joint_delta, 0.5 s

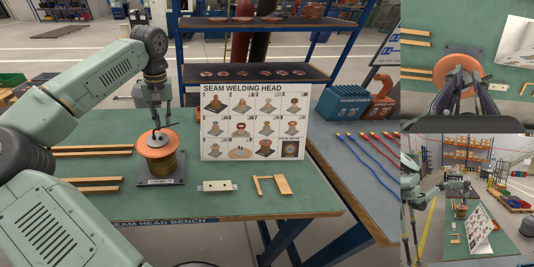R joints -60 108 74 93 71 105 137, 718 92 193, 0 0 -100, 10 -100 0, 20. Torso joints 619. Base. Head -4 40. Camera 241 -6 538, 76 -5 -64, -6 -100 0

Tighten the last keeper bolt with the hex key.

R341517461648437474209500 B500500500 E499500
